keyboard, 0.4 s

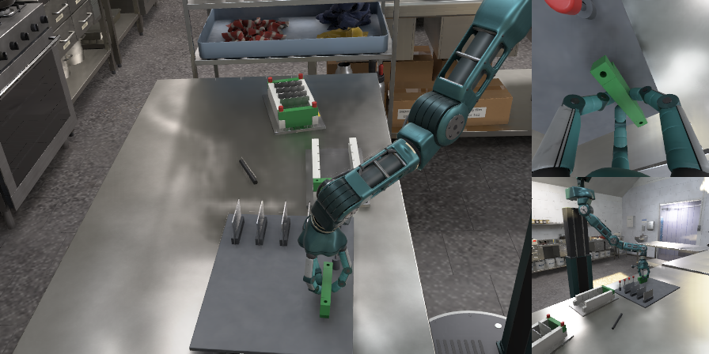R 63 890 916, -2 98 -17, 38 -15 -91, 20, tips 0 -16 150, 21 12 153, -13 8 150. Base. Camera 953, -4 55 83, 100 6 0

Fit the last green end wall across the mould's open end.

> r5 x15
